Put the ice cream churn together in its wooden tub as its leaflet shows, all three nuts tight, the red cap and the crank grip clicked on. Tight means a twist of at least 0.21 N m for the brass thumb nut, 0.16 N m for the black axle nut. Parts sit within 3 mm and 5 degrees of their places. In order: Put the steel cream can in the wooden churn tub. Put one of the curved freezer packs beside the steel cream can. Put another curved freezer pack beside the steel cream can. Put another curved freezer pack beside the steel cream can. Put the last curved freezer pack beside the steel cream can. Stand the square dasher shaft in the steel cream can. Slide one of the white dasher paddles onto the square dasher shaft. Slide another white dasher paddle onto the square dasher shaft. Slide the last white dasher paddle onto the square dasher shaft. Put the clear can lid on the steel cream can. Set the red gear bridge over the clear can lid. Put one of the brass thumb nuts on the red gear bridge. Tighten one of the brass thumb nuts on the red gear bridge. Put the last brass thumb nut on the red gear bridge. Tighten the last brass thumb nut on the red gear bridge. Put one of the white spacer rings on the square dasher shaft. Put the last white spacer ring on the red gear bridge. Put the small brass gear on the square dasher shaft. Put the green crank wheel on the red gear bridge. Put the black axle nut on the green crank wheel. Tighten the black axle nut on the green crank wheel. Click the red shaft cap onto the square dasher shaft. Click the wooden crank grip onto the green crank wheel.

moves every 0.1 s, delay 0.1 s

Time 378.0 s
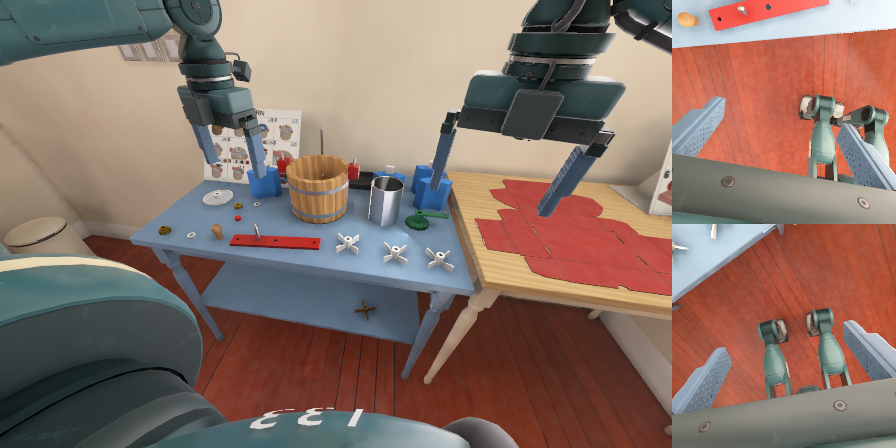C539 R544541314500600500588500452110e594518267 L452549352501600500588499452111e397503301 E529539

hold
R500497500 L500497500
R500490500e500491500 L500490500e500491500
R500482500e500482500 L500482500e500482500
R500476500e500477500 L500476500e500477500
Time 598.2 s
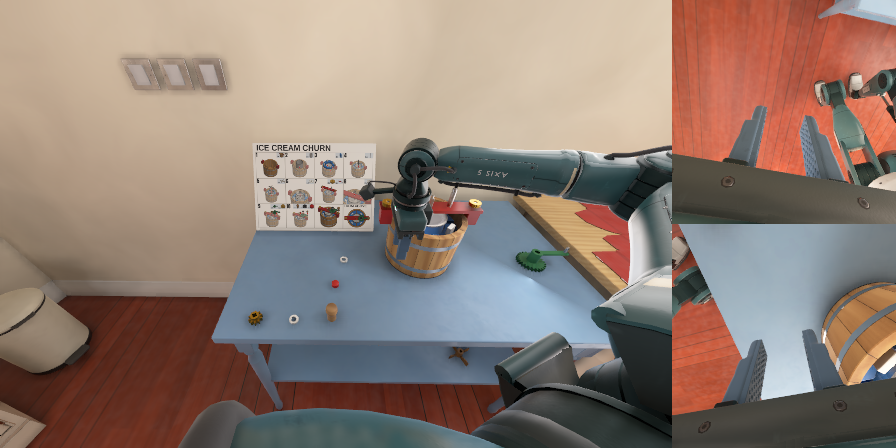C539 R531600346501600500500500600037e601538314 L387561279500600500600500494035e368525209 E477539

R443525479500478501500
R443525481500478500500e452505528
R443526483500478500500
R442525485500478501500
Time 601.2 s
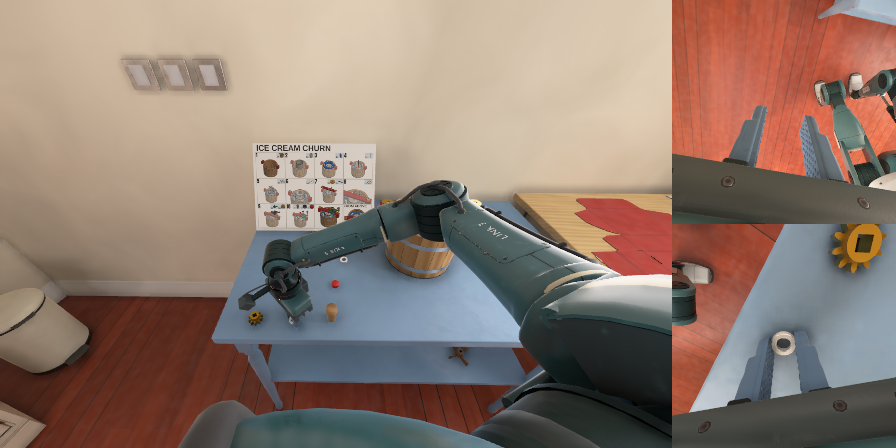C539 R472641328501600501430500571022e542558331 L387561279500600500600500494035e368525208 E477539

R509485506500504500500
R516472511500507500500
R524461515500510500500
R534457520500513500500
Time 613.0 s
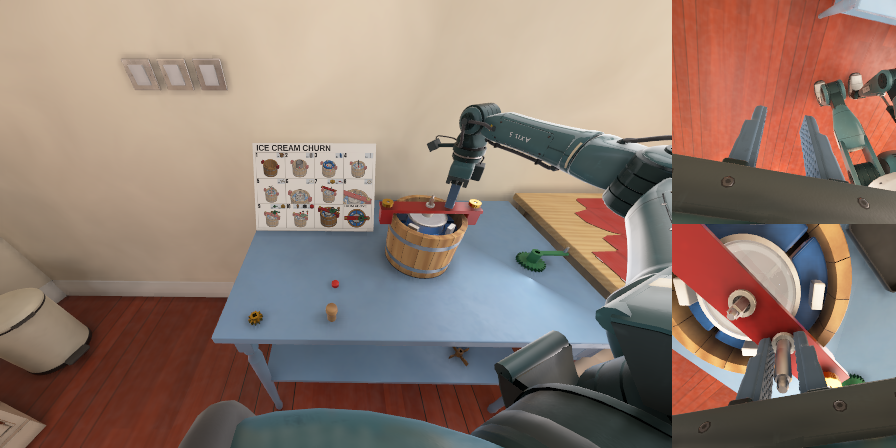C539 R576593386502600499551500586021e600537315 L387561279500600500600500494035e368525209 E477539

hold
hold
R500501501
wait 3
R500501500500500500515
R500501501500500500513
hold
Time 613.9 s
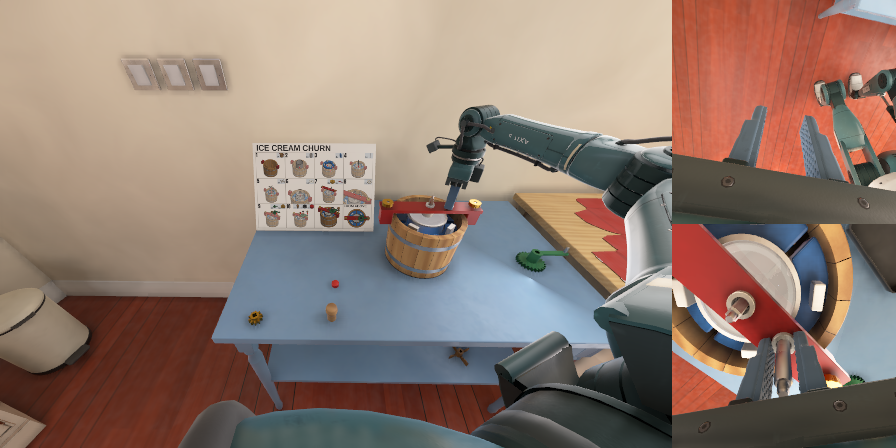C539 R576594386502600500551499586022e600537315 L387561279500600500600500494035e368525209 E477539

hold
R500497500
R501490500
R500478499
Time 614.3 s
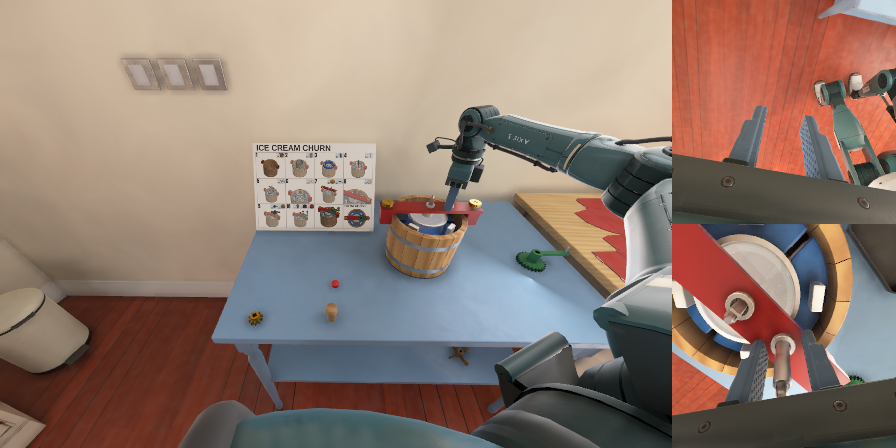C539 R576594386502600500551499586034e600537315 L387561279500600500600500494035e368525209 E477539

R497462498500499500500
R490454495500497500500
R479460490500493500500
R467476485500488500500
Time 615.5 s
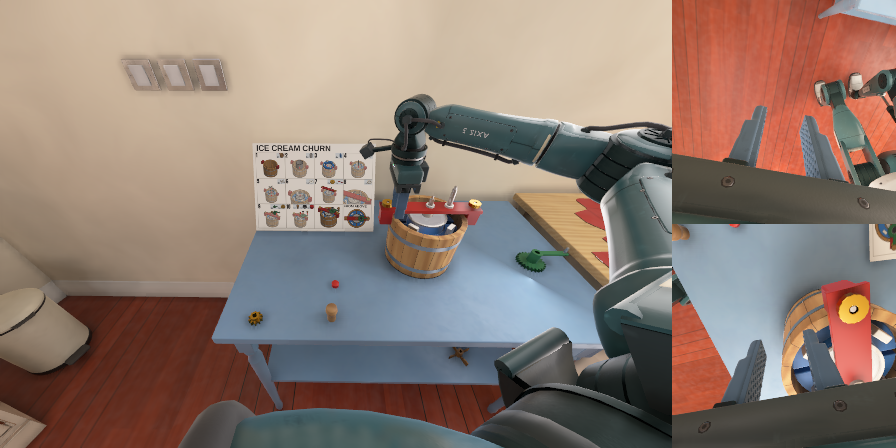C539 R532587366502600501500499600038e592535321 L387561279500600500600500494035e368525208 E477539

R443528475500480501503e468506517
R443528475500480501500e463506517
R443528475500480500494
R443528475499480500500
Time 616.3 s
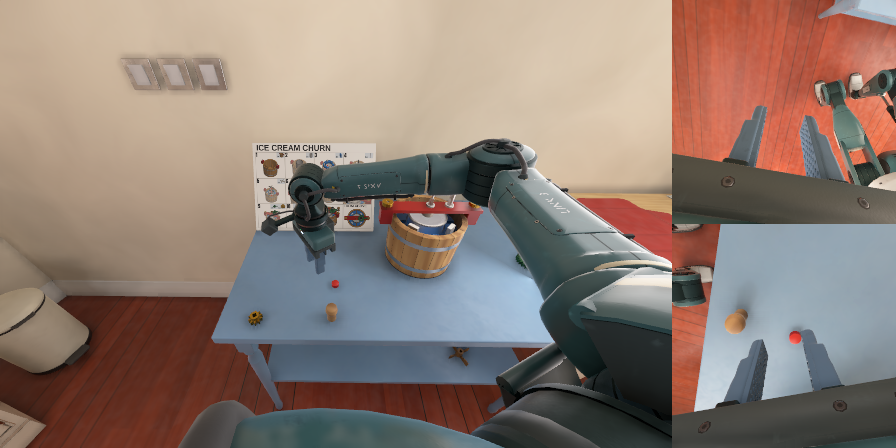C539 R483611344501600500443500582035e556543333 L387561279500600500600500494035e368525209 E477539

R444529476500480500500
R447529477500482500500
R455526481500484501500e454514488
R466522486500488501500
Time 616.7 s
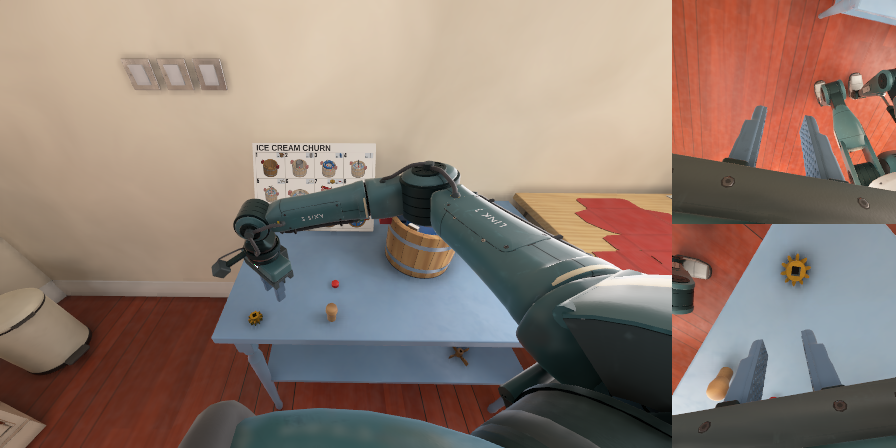C539 R459624333501600500422501563035e532551331 L387561279500600500600500494035e368525209 E477539

R478515491500492501500
R487510495500496501500
R495504499501498500500
hold
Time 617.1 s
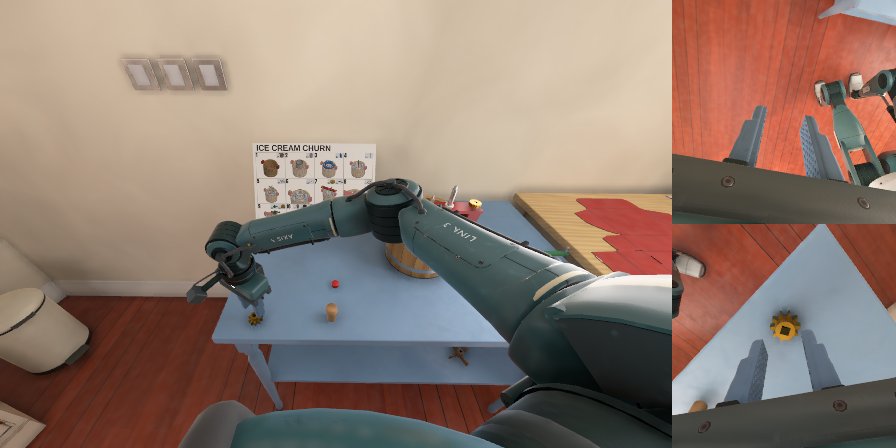C539 R448631328500600500414500552035e521555327 L387561279500600500600500494035e368525209 E477539

hold
R500499501
hold
R500501500
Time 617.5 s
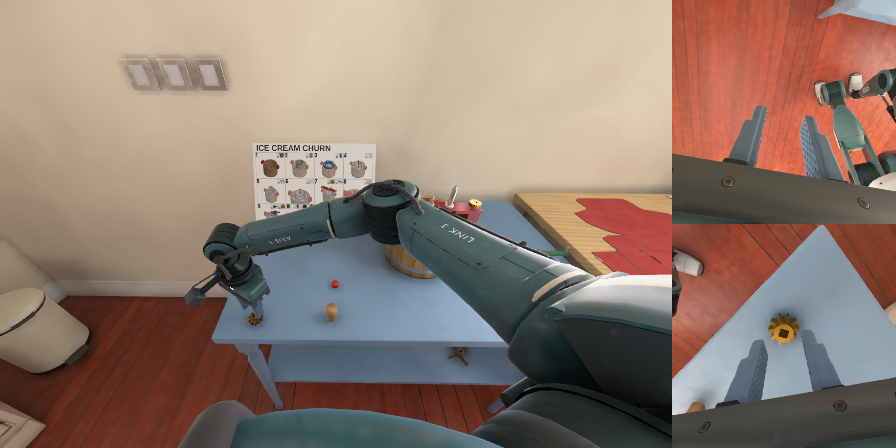C539 R448631328500600500414500551035e521555327 L387561279500600500600500494035e368525208 E477539

R500505499
R500510499499500501500
R499514500499499501500
R500515501
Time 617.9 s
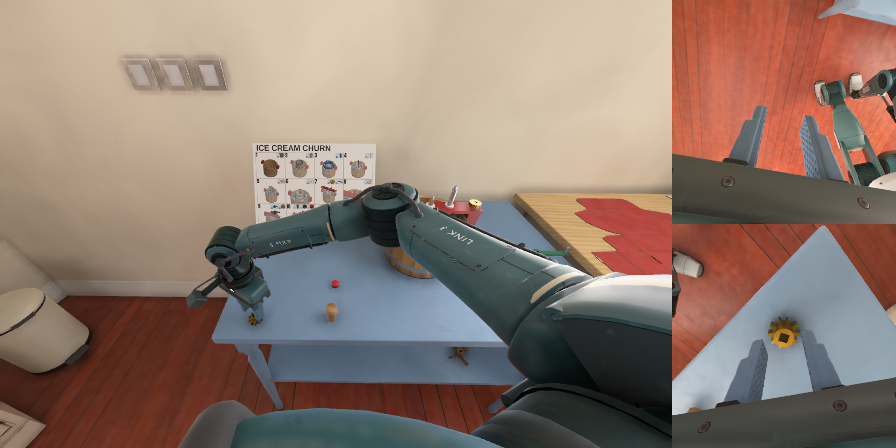C539 R448634328500600499414500551035e521557326 L387561279500600500600500494035e368525209 E477539

R500510500
R500505500
hold
hold
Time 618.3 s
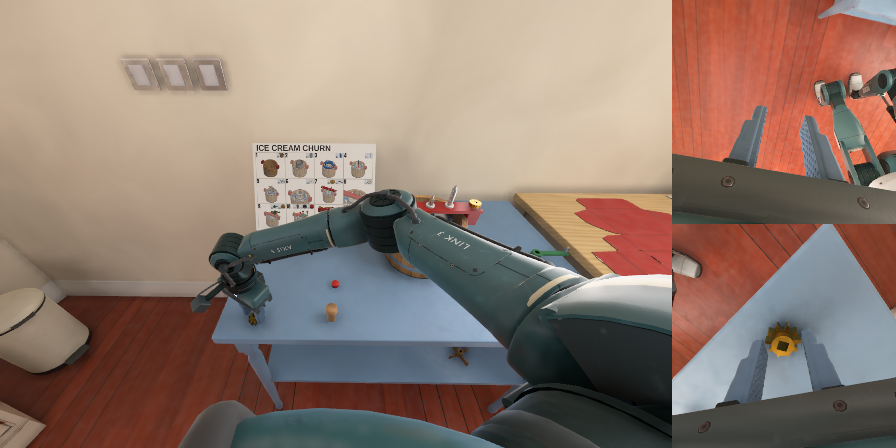C539 R448638328499600499414500550035e520559326 L387561279500600500600500494035e368525208 E477539

R500500500500500500475
hold
hold
hold
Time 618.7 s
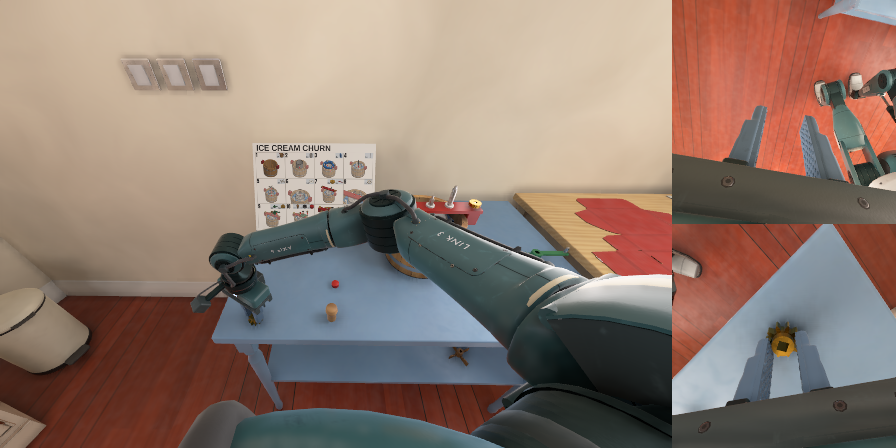C539 R448638328500600499414500550020e520559325 L387561279500600500600500494035e368525208 E477539

hold
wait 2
R501496500
R503490502500501500500
R509479507500502500500
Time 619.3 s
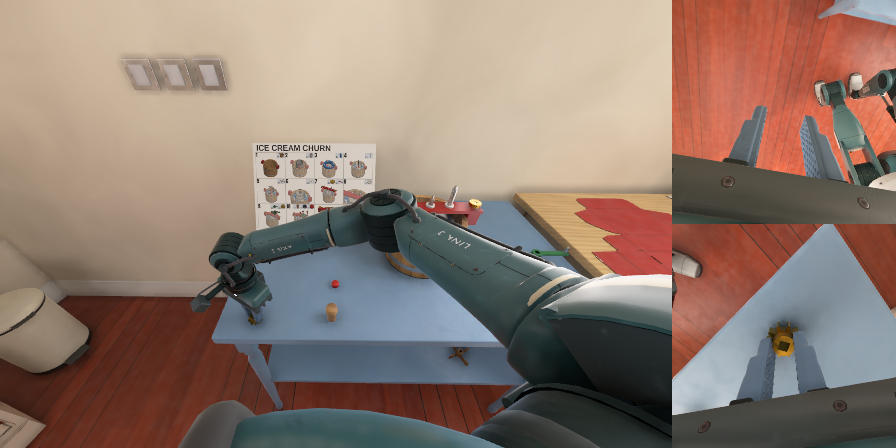C539 R448636328499600499414500550020e520559326 L387561279500600500600500494035e368525208 E477539

R516471512500503500500
R524468518500505500500
R530470522500506499500
R531476522500506499500
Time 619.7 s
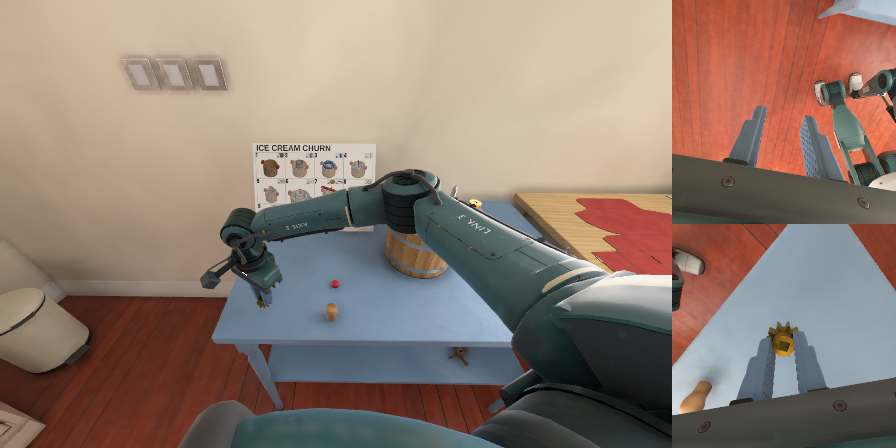C539 R456625334499600500417500556020e528553330 L387561279500600500600500494035e368525208 E477539

R527483520500505500500
R520489514500504500500
R513493509
R506497505500501499500
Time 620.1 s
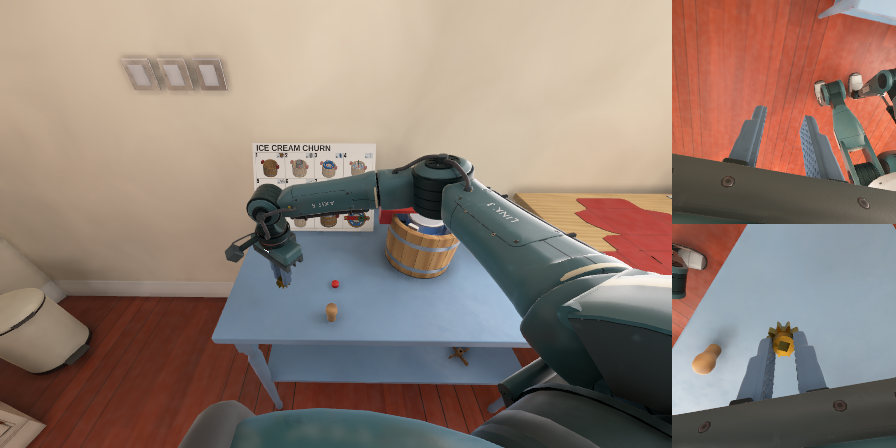C539 R466618342500600500421500561020e539548333 L387561279500600500600500494035e368525208 E477539

R502499502
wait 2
B499499500
B498495500
B495488500
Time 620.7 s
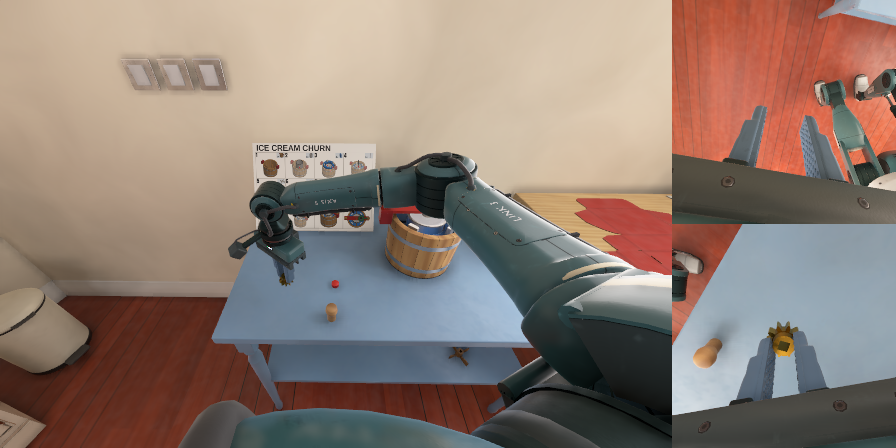C539 R467618343500600500421500561020e541547333 L387561279500600500600500494035e368525208 E477539

B491481500
B488475500
B486471500
B485468500
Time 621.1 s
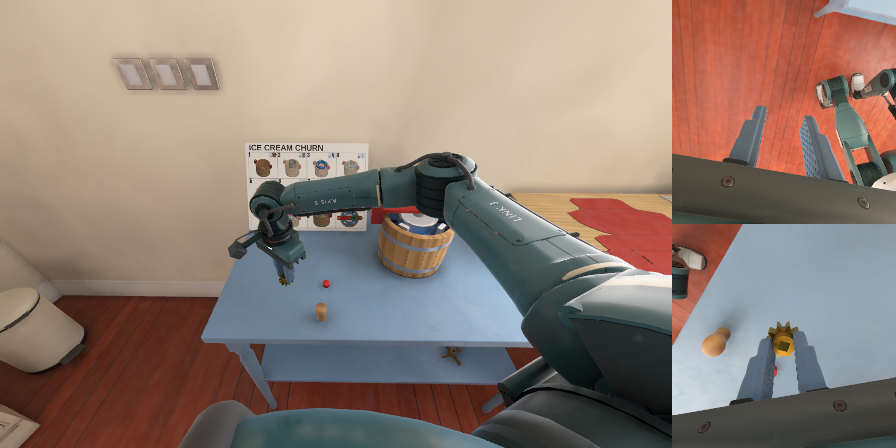C539 R467618343500600500421500561020e541547333 L387561279500600500600500494035e368525209 E477539

B484466500
B484466501
B485467501
B486470500
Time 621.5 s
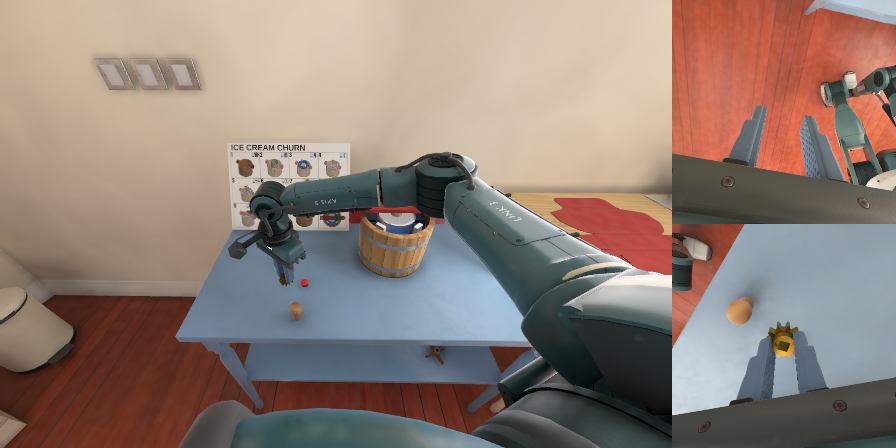C539 R467618343500600500421500561020e540547333 L387561279500600500600500494035e368525208 E477539

B488474500
B490480500
B494486500
B497493500
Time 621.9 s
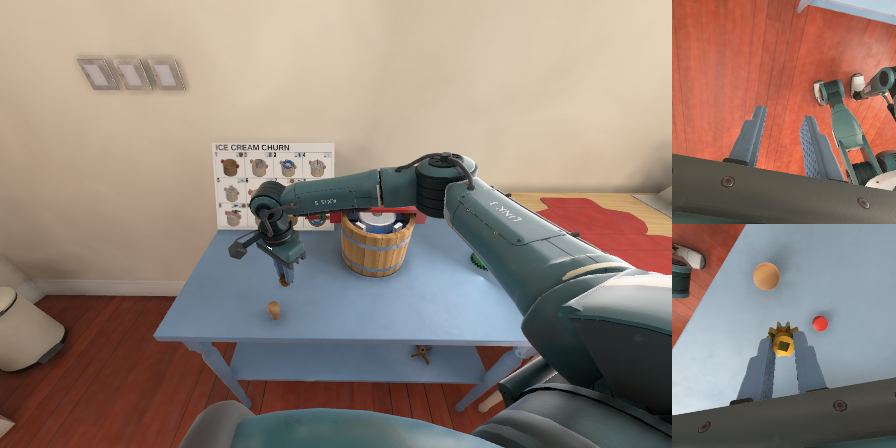C539 R467618343500600500421500561020e540547333 L387561279500600500600500494035e368525208 E477539

hold
hold
hold
hold
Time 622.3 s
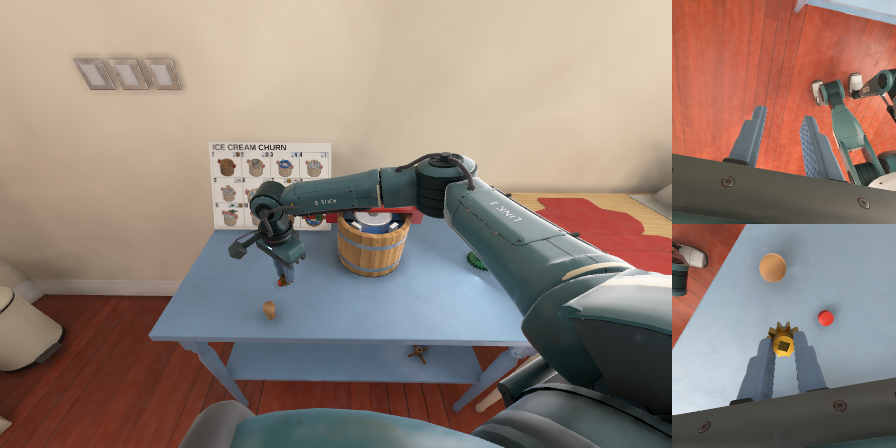C539 R467618343500600500421500561020e541547333 L387561279500600500600500494035e368525209 E477539

R501499501
R507494505
R515487512
R527476522
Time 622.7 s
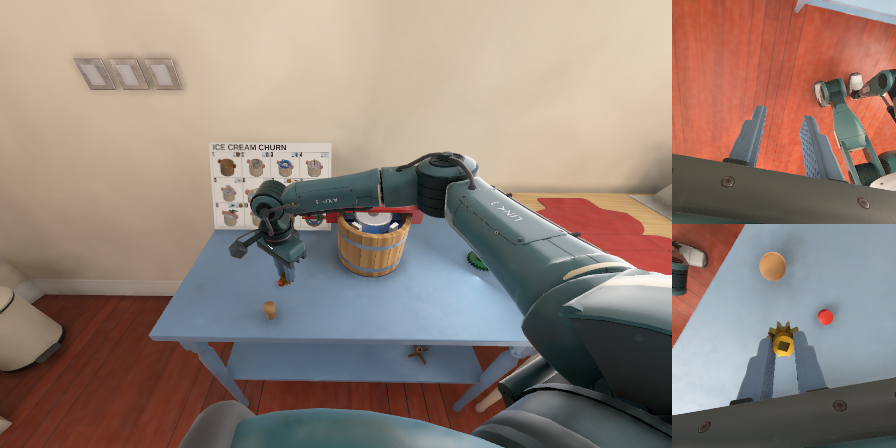C539 R468617344500600500421500561020e542547333 L387561279500600500600500494035e368525208 E477539

R536468529
R542464533
R543464533500501500500
R543463534500504500500
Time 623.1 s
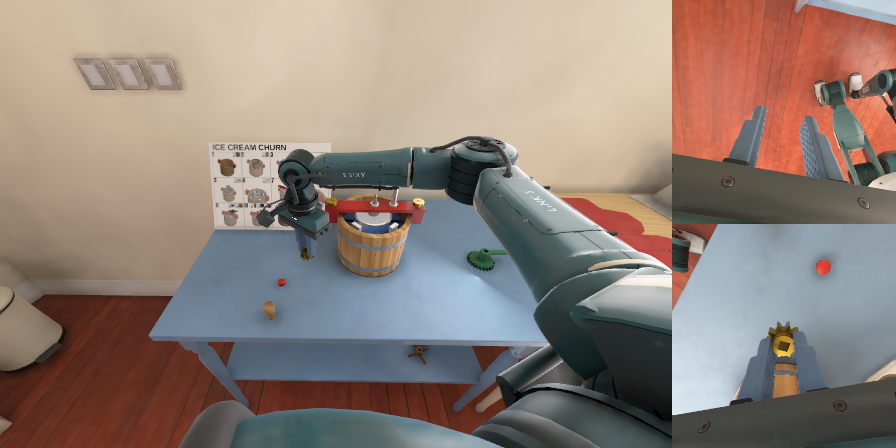C539 R482605355500600500421500562020e554541333 L387561279500600500600500494035e368525208 E477539

R542464534500507500500
R542464534500511499500
R543465534500514499500
R544466535500516499500
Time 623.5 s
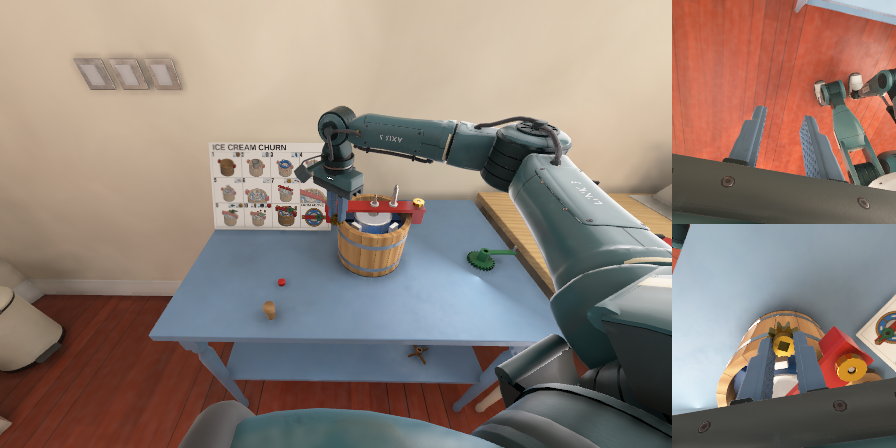C539 R501589370500600500428500569020e566535331 L387561279500600500600500494035e368525208 E477539

R543467534500515499500
R537472530500513499500
R530478525501510499500
R521485517501506500500
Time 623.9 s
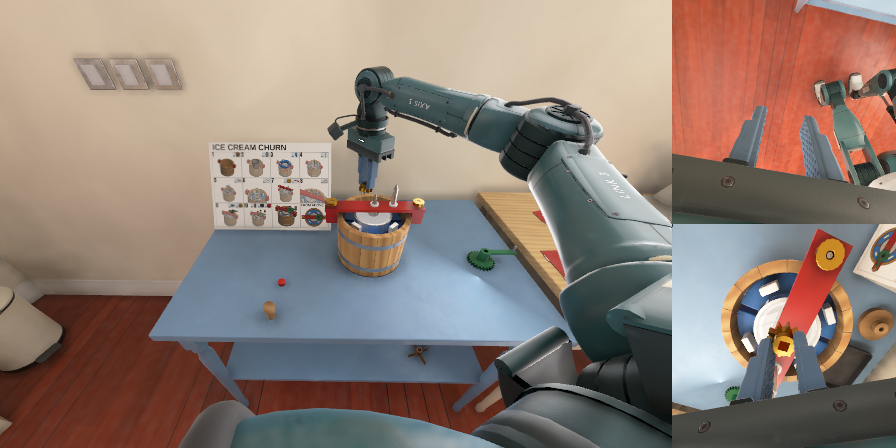C539 R519575384501600499445501583020e569530330 L387561279500600500600500494035e368525208 E477539

R513491510
R506496505
R501498502500500499500
hold
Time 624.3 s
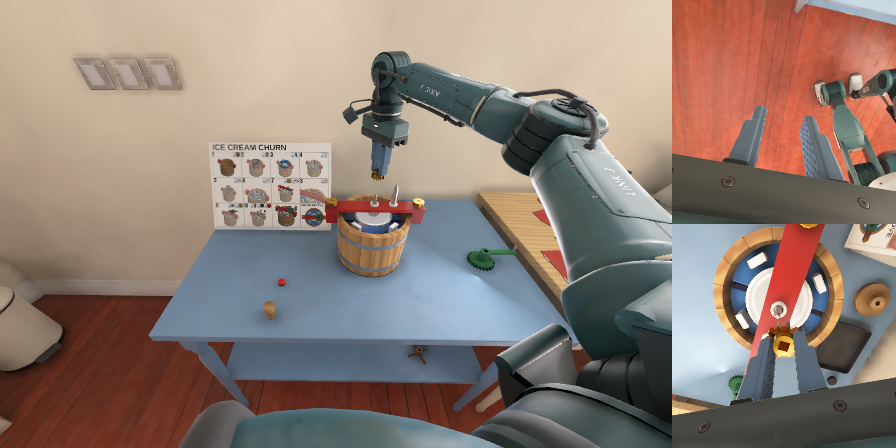C539 R525571389501600500449501586020e569528330 L387561279500600500600500494035e368525208 E477539

hold
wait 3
R499500500
hold
hold
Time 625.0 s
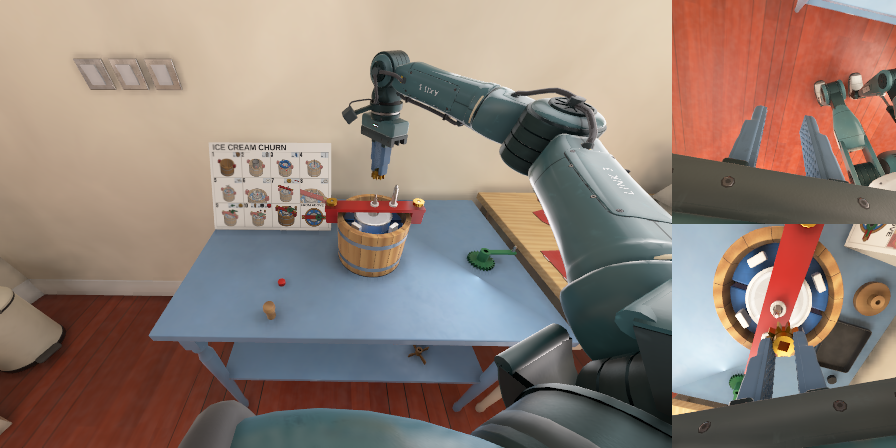C539 R525571390502600500449501586020e568528330 L387561279500600500600500494035e368525208 E477539

hold
R500505498
R500511496
R500518495501500501500
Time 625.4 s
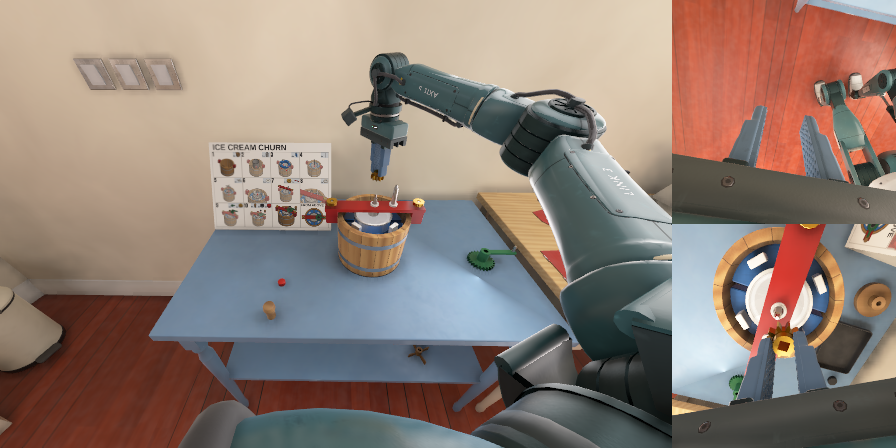C539 R525572389502600500449501586020e569528330 L387561279500600500600500494035e368525209 E477539

R499521495
R500517496
R499511497
R500507499
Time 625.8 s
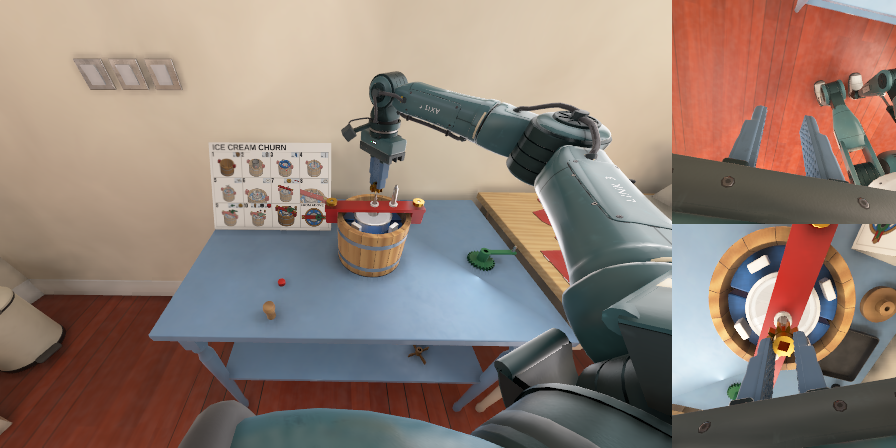C539 R525580387501600501449500586020e572532329 L387561279500600500600500494035e368525208 E477539

R500506500e500498500
R500507500
R500508500
R500510500500501500500
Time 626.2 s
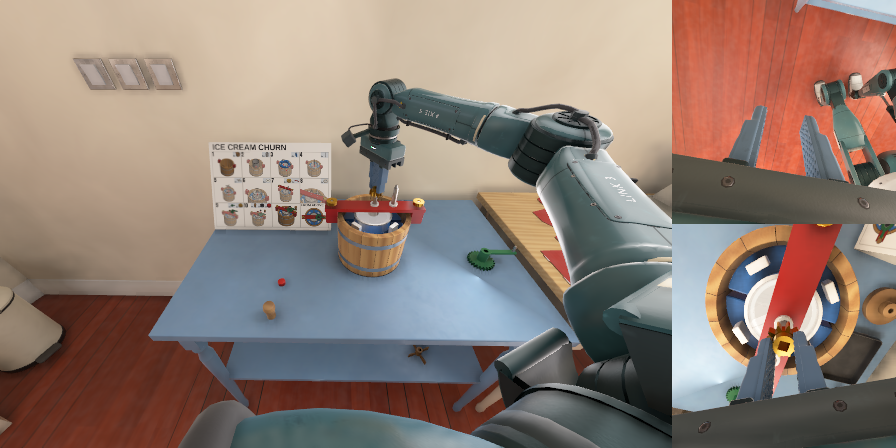C539 R524583387501600501449500586020e573532329 L387561279500600500600500494035e368525208 E477539

R500510500500502500500
R500510500
R500510500500501500500
R500509500
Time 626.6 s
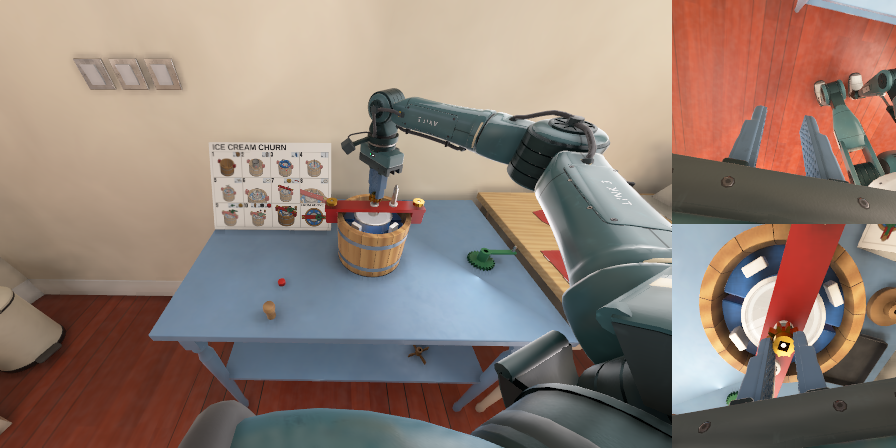C539 R525587387501600501451500587020e573534329 L387561279500600500600500494035e368525208 E477539

R500506500
hold
hold
R500501500500500500514
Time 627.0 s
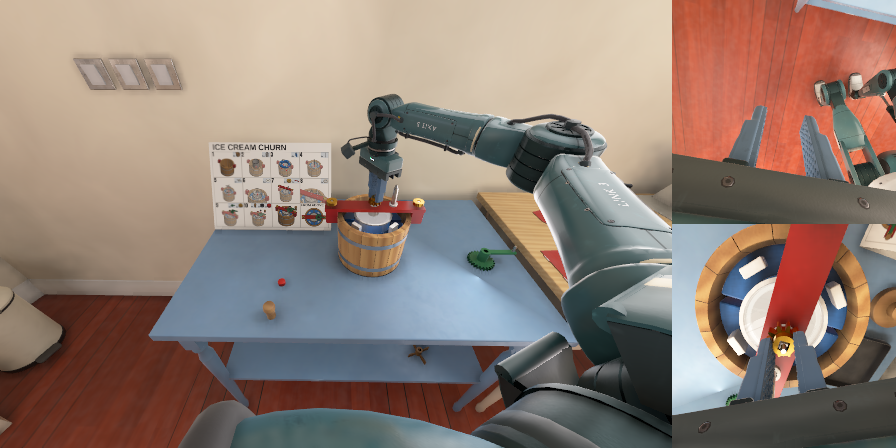C539 R524589387501600501451500587020e573535329 L387561279500600500600500494035e368525209 E477539

R500501500500500500512
hold
hold
R501498500
R502492500
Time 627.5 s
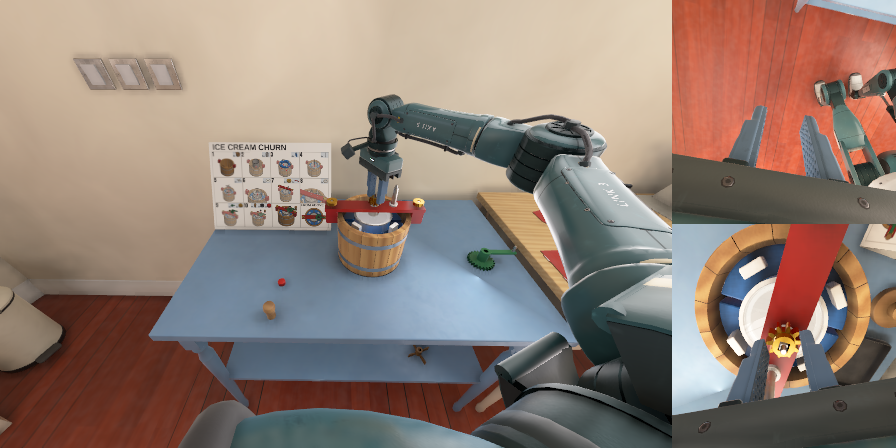C539 R525589387501600501451500587032e573535329 L387561279500600500600500494035e368525209 E477539

R505484500500501500500
R514472499500503500500
R526463498500505500500
R539467497500506501500
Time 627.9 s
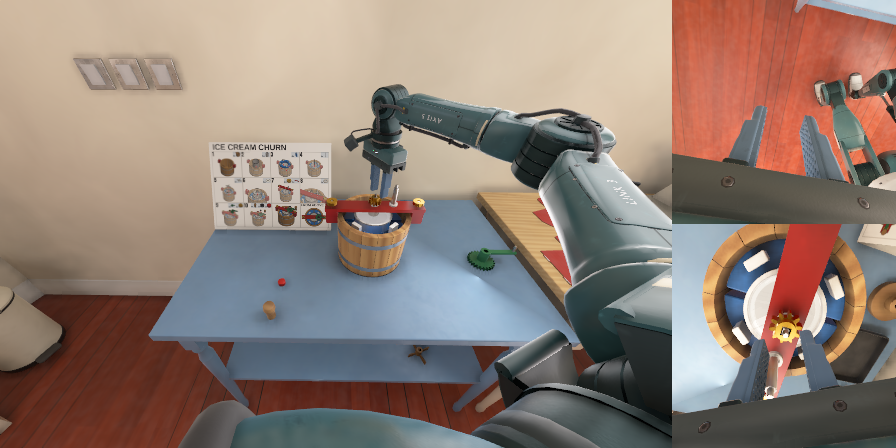C539 R527583387501600501453500588032e575532328 L387561279500600500600500494035e368525208 E477539

R549480496499508501512
R557499496499509500500
R559515496500509500500
R558530495500509500500
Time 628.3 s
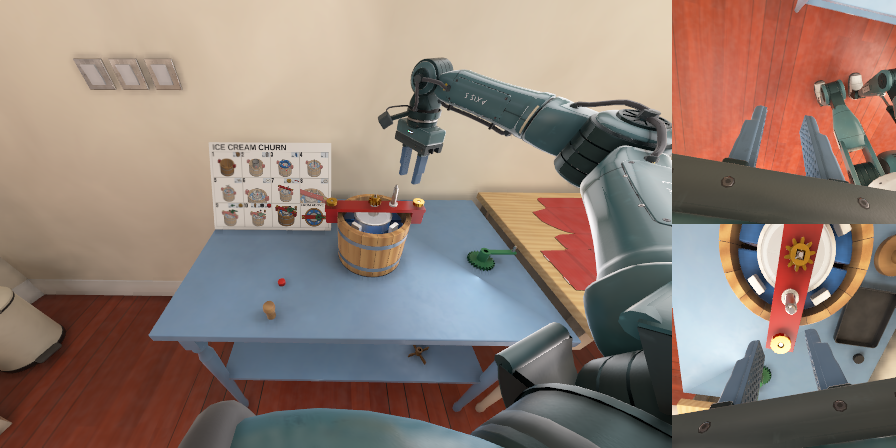C539 R547574386500600500463500593044e587530323 L387561279500600500600500494035e368525208 E477539

R555538496500509500500
R553543497500509500500
R552545497500509500500
R551546497500509500500
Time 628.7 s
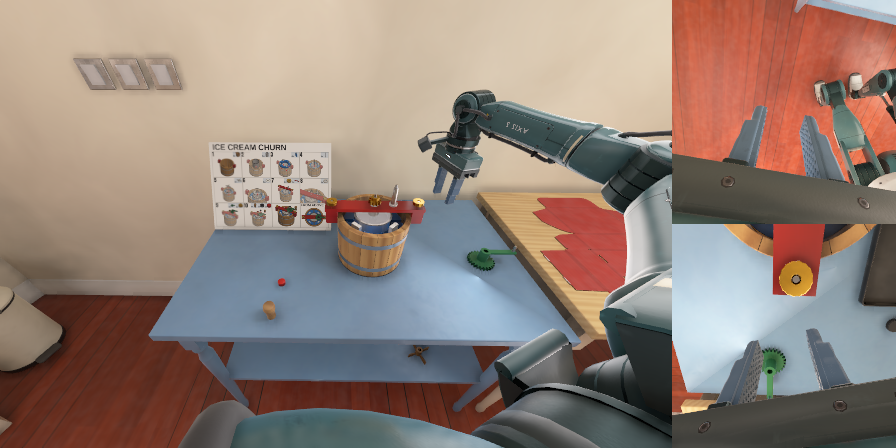C539 R571589384500600500475500597044e600537314 L387561279500600500600500494035e368525208 E477539

R550546497500509500500
R550546497500509500500
R549544497500509500500
R543539497500508500500
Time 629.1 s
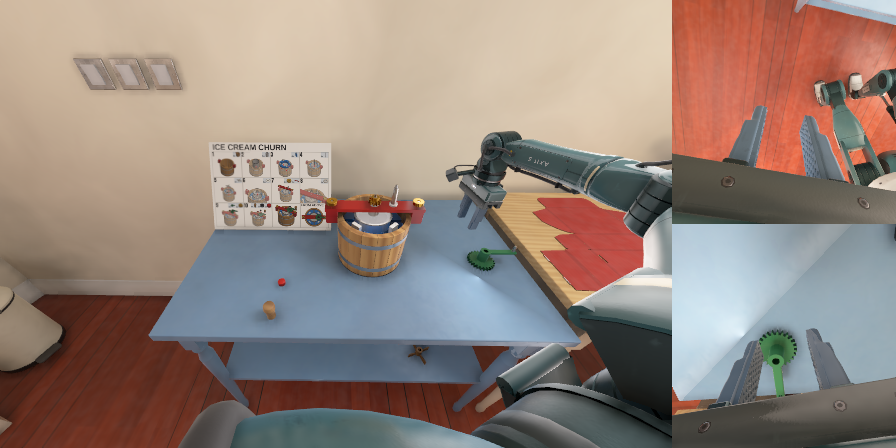C539 R593609383500600500488500599044e606542309 L387561279500600500600500494035e368525208 E477539

R535532498501507500500
R524523499
R515514499500503499500
R507506500
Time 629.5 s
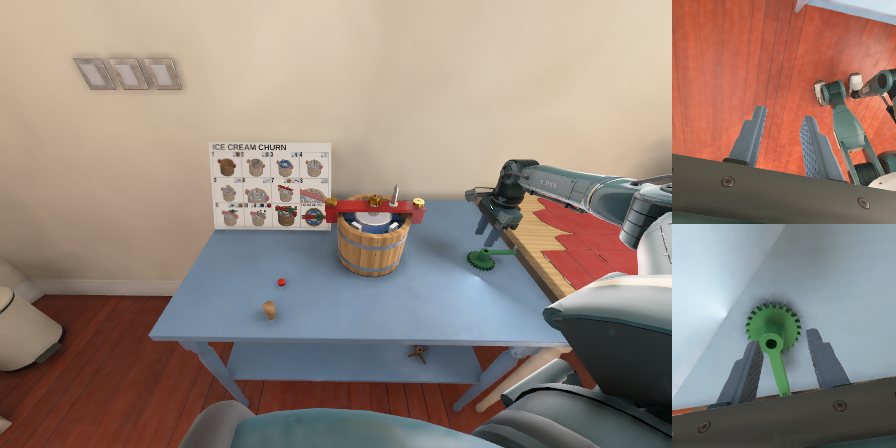C539 R608623381500600500498500600044e606547309 L387561279500600500600500494035e368525208 E477539

hold
hold
hold
R500500497
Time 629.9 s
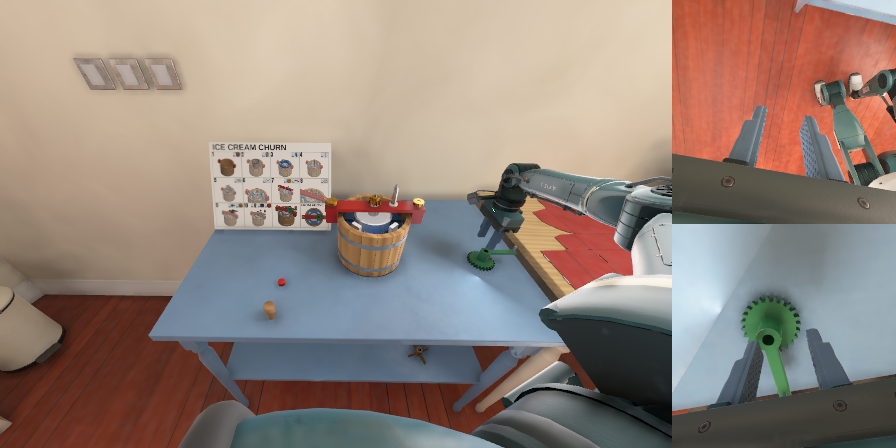C539 R610624381500600500499500600044e605547309 L387561279500600500600500494035e368525208 E477539

R501500494
R502500490500501500500
R502500488
R501500492
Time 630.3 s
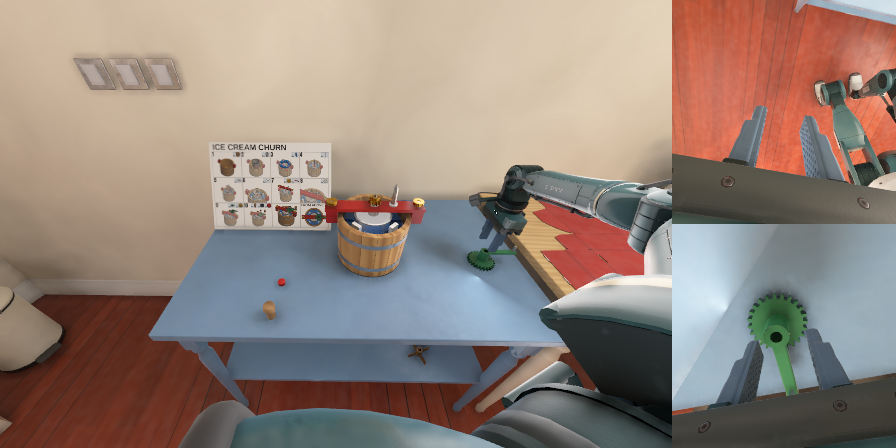C539 R611624378500600500500500600044e607547307 L387561279500600500600500494035e368525208 E477539

R500500497
hold
hold
R501507500
R501515500500501501500e496501504
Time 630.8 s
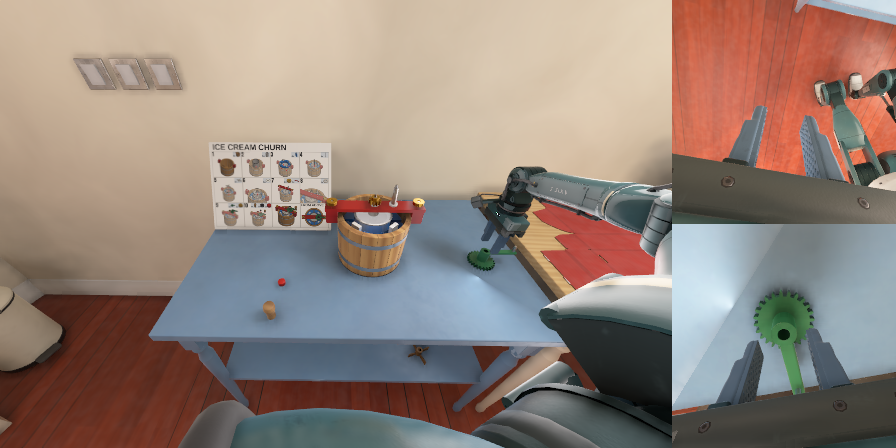C539 R611624377500600500500500600044e609546305 L387561279500600500600500494035e368525208 E477539

R500523500
R500525501
R500520500
R500511500500500500473
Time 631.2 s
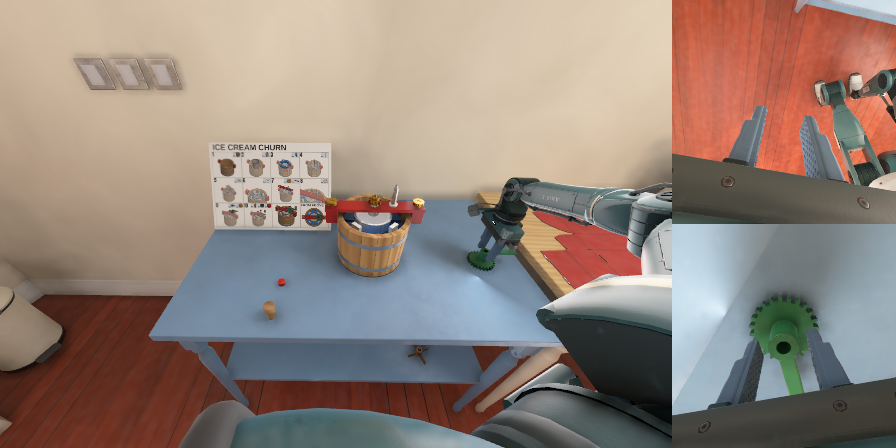C539 R611633377499600500501500600044e606548308 L387561279500600500600500494035e368525208 E477539

R500504500
hold
hold
hold
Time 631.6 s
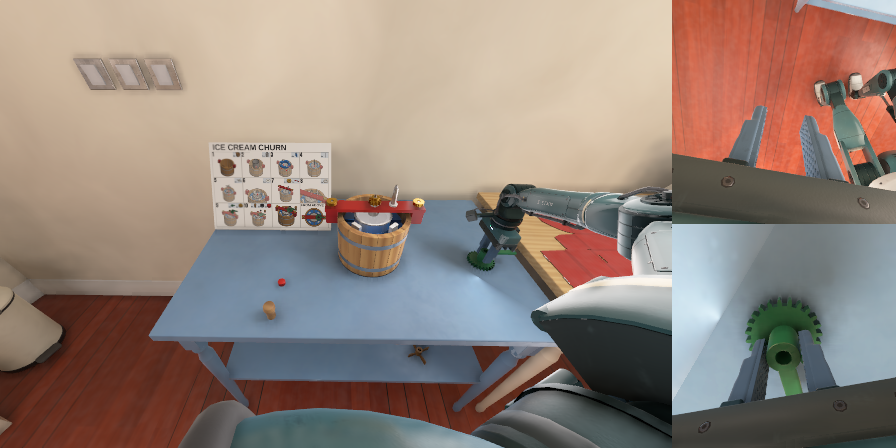C539 R611636377499600500501500600027e606550309 L387561279500600500600500494035e368525208 E477539

hold
R500499500
R498493501
R494484501
R488469501
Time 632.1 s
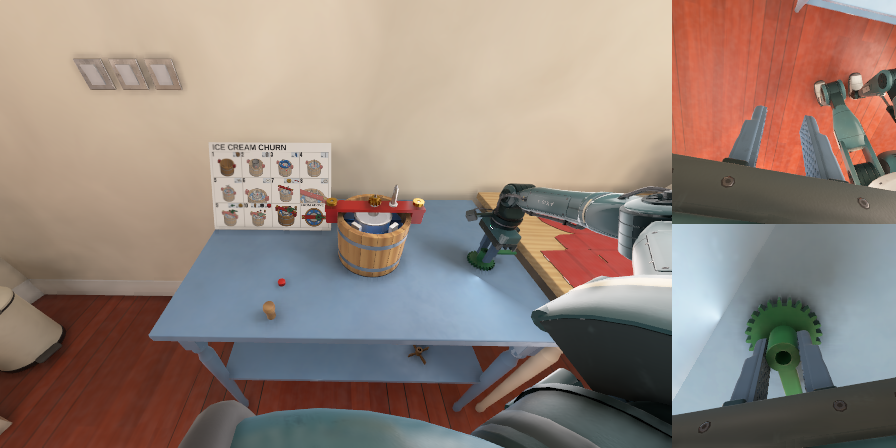C539 R611635377499600500501500600027e606549308 L387561279500600500600500494035e368525208 E477539

R480457502
R472450504
R465450504
R461451505
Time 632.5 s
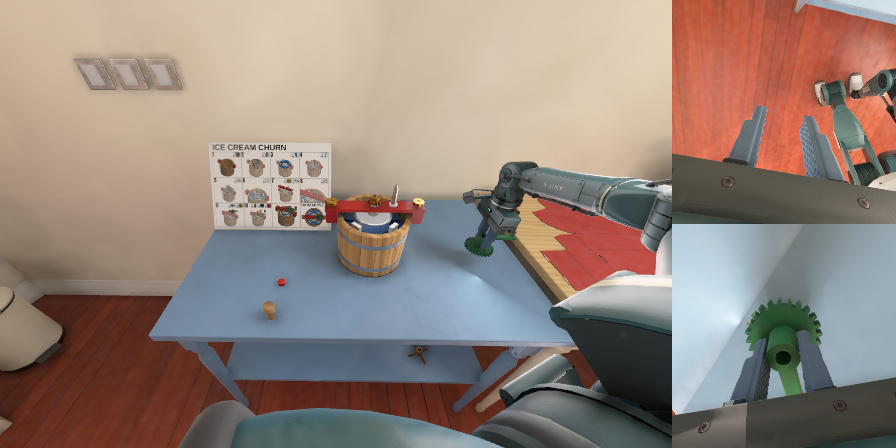C539 R603619378500600500501500600027e609544305 L387561279500600500600500494035e368525209 E477539

R459451505500499500500
R459451505
R459451505500500499500
R458452506e483484517
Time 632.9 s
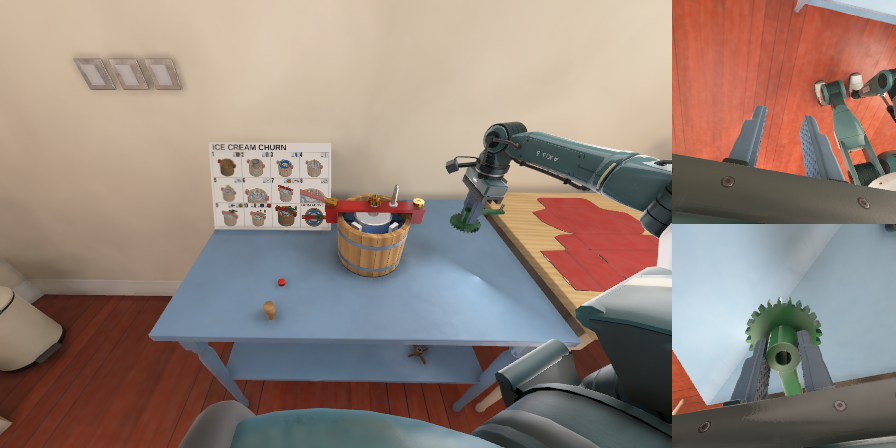C539 R586598380500600501501499600027e607540307 L387561279500600500600500494035e368525208 E477539

R457454506
R455457506
R452462506
R449469507
